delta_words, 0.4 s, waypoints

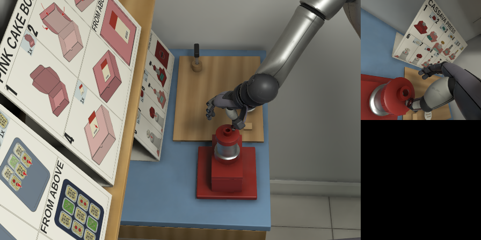R 58 1161 982, 0 100 -1, -76 1 64, 55, tips 12 13 104, 20 80 105, 5 81 105, -9 34 55. Base. Camera 1352, -3 76 65, 100 4 0

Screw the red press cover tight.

R right 5 up 4 near 24 tipaway 1 open 21t499478498i500501500m500500500r500500500 B500500500
